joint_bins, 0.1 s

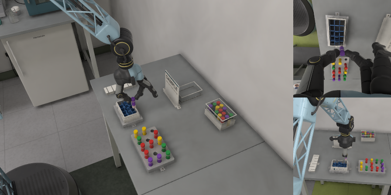R joints 20 35 -2 106 4 36 -19, 674 -247 146, 5 0 -100, 99 -12 5, 13, tips 0 -19 176, 30 98 176, 0 18 178, -30 94 176. Torso joints 583. Base. Camera 349 -1009 910, 34 65 -68, 86 -50 -5

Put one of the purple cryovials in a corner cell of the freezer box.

127 128 128 129 128 126 129 1 128 128 128 128 128 128 128 128 128 128 128 128 128 128 128 128
